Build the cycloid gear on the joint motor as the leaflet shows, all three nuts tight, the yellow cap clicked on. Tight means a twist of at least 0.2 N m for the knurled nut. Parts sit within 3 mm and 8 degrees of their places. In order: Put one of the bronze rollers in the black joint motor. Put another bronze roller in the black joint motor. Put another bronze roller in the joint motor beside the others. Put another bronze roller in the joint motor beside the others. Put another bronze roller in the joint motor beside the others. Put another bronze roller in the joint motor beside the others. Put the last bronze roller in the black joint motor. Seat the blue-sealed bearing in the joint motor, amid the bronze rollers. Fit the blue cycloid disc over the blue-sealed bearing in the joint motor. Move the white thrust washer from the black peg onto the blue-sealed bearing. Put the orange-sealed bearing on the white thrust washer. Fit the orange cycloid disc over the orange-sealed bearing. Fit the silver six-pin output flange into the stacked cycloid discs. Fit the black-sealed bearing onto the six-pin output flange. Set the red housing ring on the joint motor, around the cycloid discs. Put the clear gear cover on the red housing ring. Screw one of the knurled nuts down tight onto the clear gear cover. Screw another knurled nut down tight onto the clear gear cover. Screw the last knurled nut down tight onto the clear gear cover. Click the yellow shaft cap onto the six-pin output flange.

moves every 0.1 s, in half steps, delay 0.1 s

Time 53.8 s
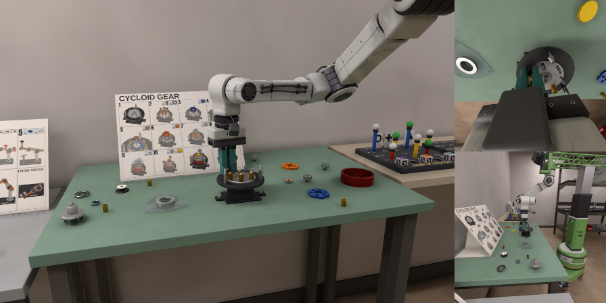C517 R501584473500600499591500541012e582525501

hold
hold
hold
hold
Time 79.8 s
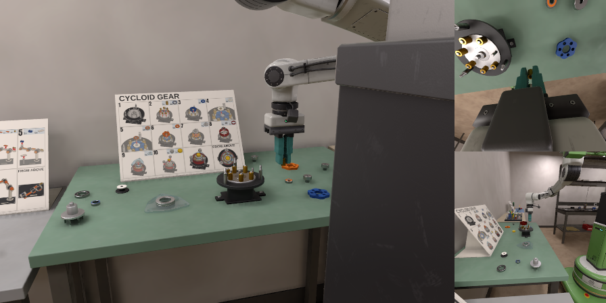C517 R536574467500600500597500525012e603500412

R418480526e460512580
R437496519e466514558
R455514514
R474526508
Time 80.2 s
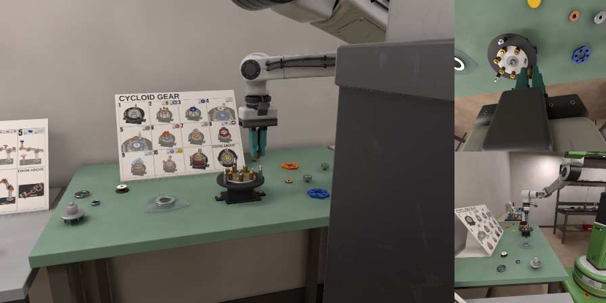C517 R521571472500600500597500525012e595503428

R490528503
R499518498
R500506500
hold
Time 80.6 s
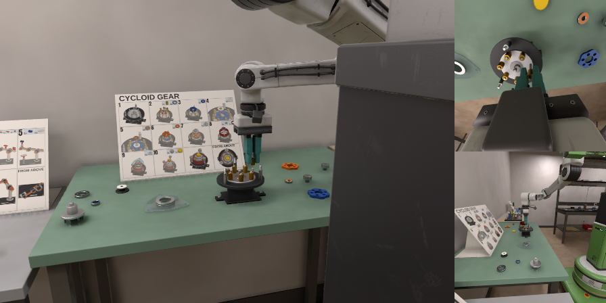C517 R518576473500600500597500525012e592506430

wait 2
R500502500
R500506500
R500510500
R500510500
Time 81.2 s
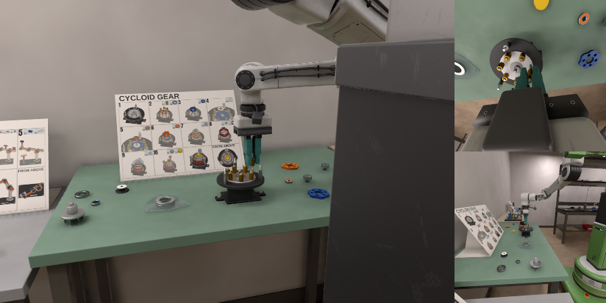C517 R518577473500600500597500525012e592507430

R500510500
R500510500
R500510500
R500512500
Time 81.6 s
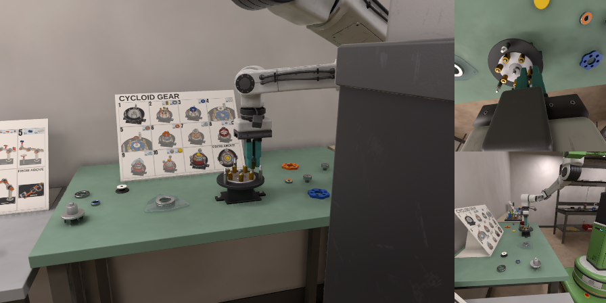C517 R519579473500600500597500525012e592508430

R500510500
R500510500
R500510500
R500510500
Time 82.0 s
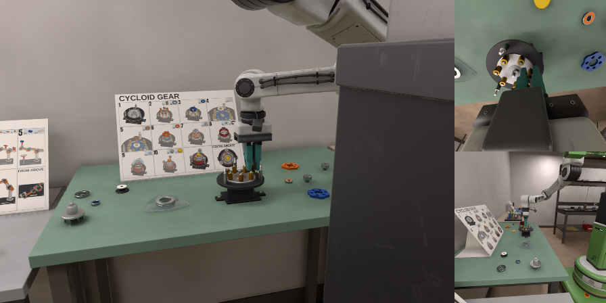C517 R519582473500600500597500525012e591509430

R500510500
R500510500500500500510
R500506500500500500505
hold
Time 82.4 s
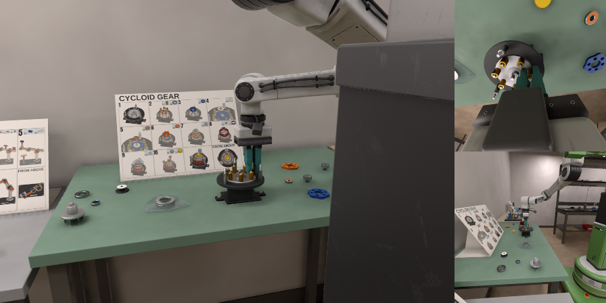C517 R519584473500600500597500525012e591510429

hold
hold
hold
hold
hold
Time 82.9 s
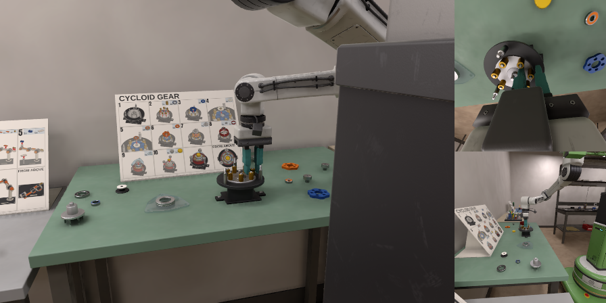C517 R519584473500600500597500525022e591511429

hold
hold
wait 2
R500476500
R500450500
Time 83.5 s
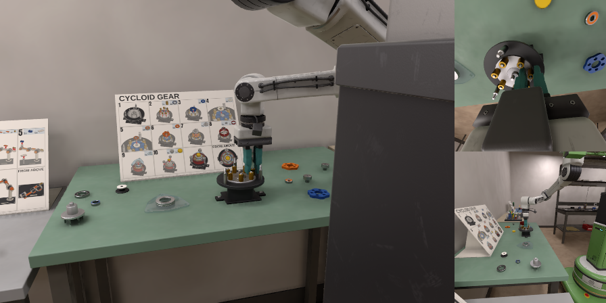C517 R518584473500600500597500525017e591511429

R498432501e511462512
R488432500500500500525e505464520
R451458495e479492540
R412490488e448522559
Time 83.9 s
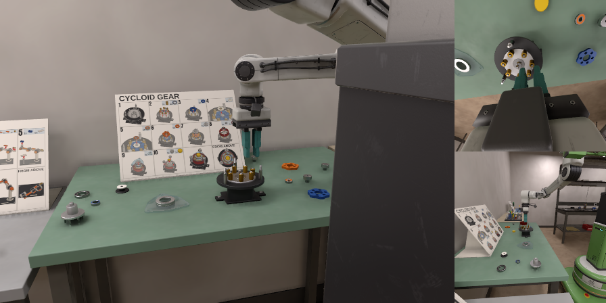C517 R517570473500600500597500525017e593504432

R391514486e428538568
R389524487e418542567
R388528485e413544561
R390528484e409542554
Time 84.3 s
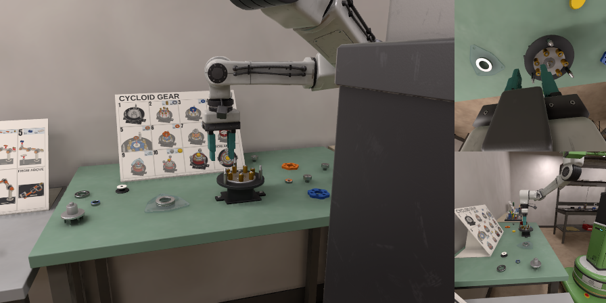C517 R494573470500600500597500525042e579511445

R390526484e405540547
R389526487e400536543
R389526487e399532537
R390526484e398530530
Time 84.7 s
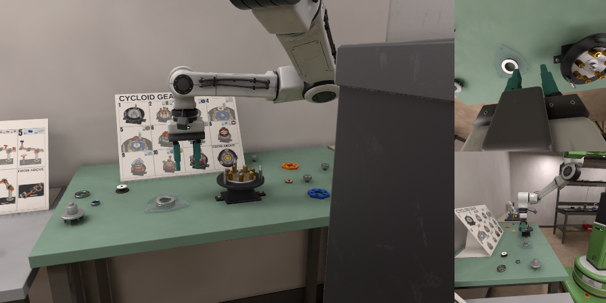C517 R471579467500600500597500525042e559519456

R390526484e395526522
R389526487e394522519
R389526487e392516513
R389526487e394514507
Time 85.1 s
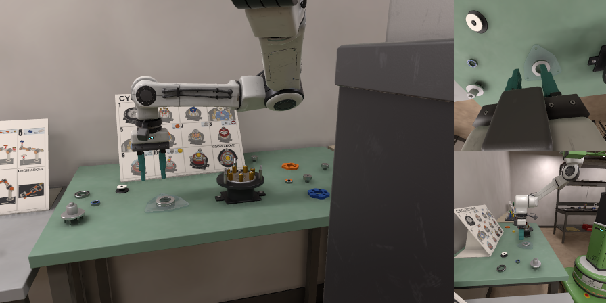C517 R447585464500600500597500525042e536524461

R391526486e393508501
R391526486e392504497
R396524487e398500491
R407522491e408498488
